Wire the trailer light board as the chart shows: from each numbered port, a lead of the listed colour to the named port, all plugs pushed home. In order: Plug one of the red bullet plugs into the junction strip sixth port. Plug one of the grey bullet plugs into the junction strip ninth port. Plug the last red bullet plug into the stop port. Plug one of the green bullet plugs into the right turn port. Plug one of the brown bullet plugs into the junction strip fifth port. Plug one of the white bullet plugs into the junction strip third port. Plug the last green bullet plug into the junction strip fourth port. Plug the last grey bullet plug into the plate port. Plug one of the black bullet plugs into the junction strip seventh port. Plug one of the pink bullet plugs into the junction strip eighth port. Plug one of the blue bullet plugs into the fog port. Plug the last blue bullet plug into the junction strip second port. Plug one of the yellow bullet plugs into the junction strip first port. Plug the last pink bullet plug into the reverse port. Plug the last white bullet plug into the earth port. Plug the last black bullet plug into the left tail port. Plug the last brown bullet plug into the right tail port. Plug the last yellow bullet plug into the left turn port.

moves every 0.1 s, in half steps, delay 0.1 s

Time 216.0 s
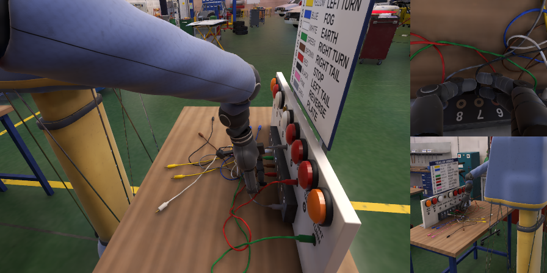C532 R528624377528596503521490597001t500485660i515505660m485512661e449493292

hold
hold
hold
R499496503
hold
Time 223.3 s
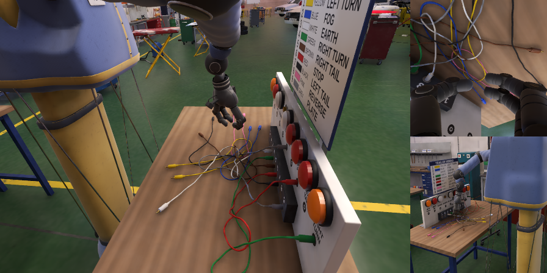C532 R517609451520597513437503577021t500477659i515521660m485522660e498490338

R516508628495456496500
R514508628495456496500e552514606
R516510628497456495500e546510607
R516514628497456495500e541510610
R515516626497458495500
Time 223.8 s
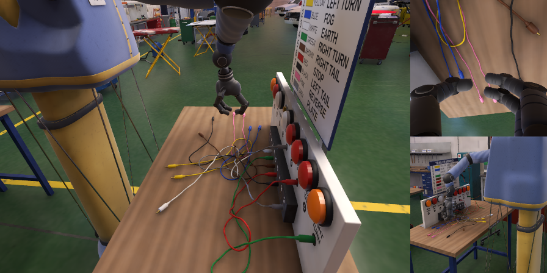C532 R521612481518597516413508549021t500477659i515521660m485522660e511492363

R516516628497460495500
R515520626498466496500
R515524621500474496500e516520607
R511528601501486497500e510520590
R509528577
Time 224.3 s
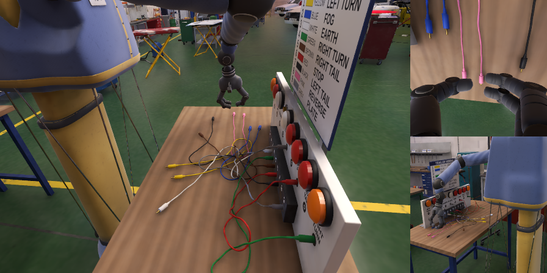C532 R526618514515597519403512520021t500477659i515521660m485522660e518496394

R505524543501500497500
R500516518
R500506504
hold
hold
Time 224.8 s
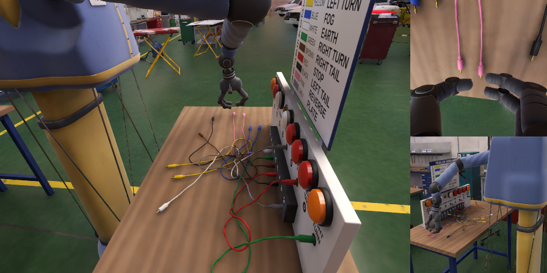C532 R527623522516597519403512519021t500477659i515521660m485522660e519500405

R497502495
R496510488500498500500
R494526480500496500500
R494538476500494500500
R495540482
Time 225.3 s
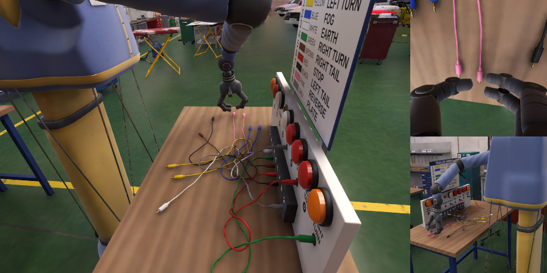C532 R526627519516597519402512517021t500477659i515521660m485522660e518502403

R496536493500498500500
R497524499
R498512501
R498504501
R498502501
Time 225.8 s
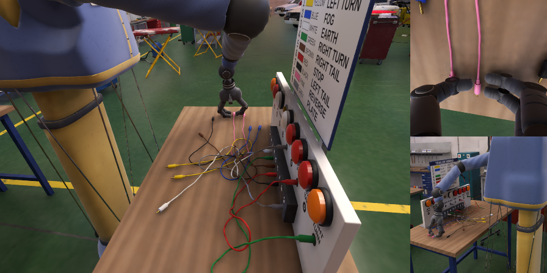C532 R526634517515597520402512516021t500477659i515521660m485522660e517507401

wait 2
Rt500504500i500496501m500495500
hold
Rt500504500i500496501m500494500
Rt500504500i500496501m500494500
Ri500496501m500494500
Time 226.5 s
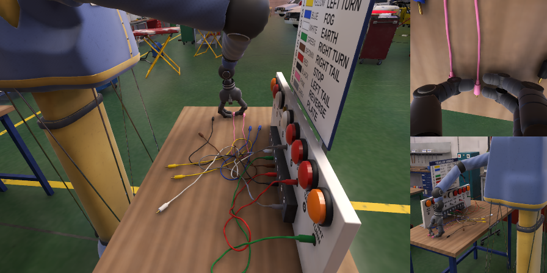C532 R526634517515597519402512516013t500481659i515516660m485517660e517507401

Rt500504500i500496501m500494500
Rt500504500i500495501m500494500
Rt500499499i500495500m500499499
Rt500499499i500495500
Rt500504498i500499499m500495497
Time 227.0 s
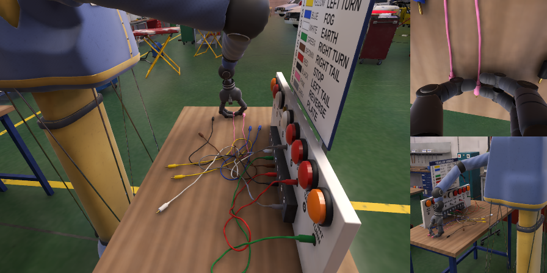C532 R526634517515597519402512516004t500484660i515510660m485512662e517507401

Rt500507497i500499498m500493497
Rt500508496i500498498
R499494503t500508496
R499488503m500492496
R499480503t500508496m500491496
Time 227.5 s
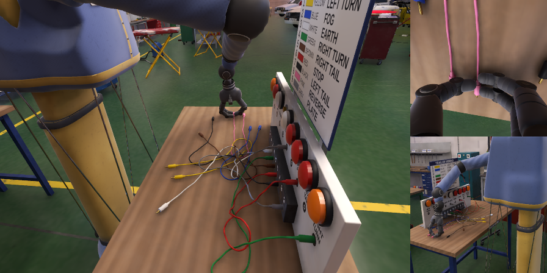C532 R526634517515597520402512516003t500485659i515508659m485512661e517507400

R496474502i500497499
R496470502m500490495
R498466501t500508495e505476497
R501468502i500496498e506472499
R499474503e504482498
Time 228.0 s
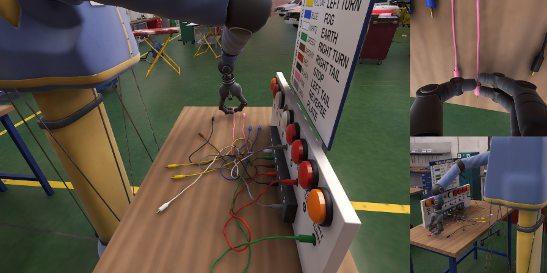C532 R526626517515597520402512516002t500485659i515508659m485512662e518501400

R497484504
hold
R498496501
hold
hold
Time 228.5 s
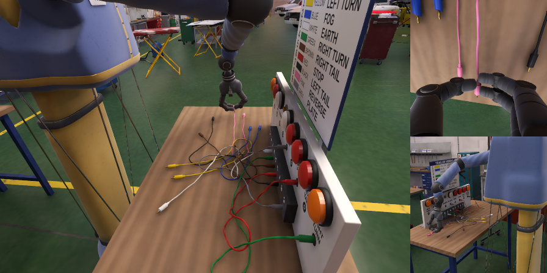C532 R526624517515597520402512516002t500485659i515507659m485512662e518500399

R499498503
R498494501
R496480493
R492468472500502500500
R489460440500506500500
R482460412499516503500
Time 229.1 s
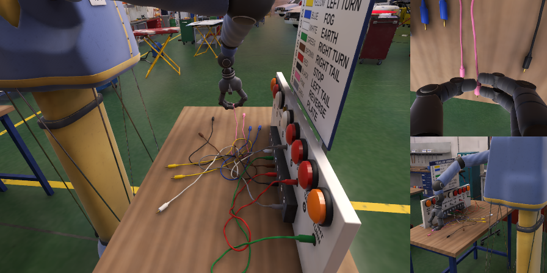C532 R525619512516597519402512517002t500485659i515507659m485512662e518498396

R479464393500530504500e484478402
R479470384500542504500e479478398
R478476382501550506500e472488397
R476480383501554506500e469490399
R477484385503554505500e462492400
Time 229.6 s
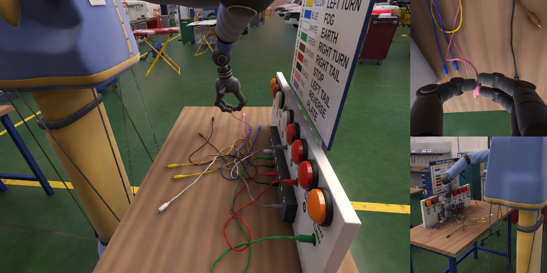C532 R520611483518597515413508549002t500485659i515507659m485512662e514492371

R479486384502554504500e459492402
R478486382502554504500e453494398
R477488381503552505500e445490398
R478490382503552505500
R478492382502554504500
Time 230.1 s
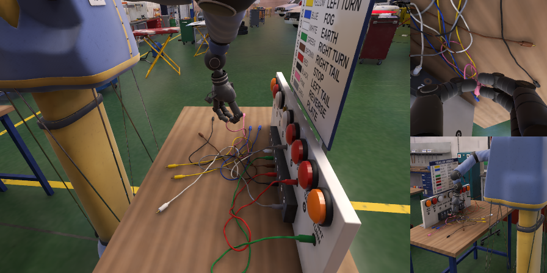C532 R514608451521597509446503584002t500485659i515507659m485512662e502490344

R478494382502554504500e431492401
R476494383504552503500e422490401
R477496381503552501500e415492400
R477500381503550501500e407496402
R478502382503544501500e400496406
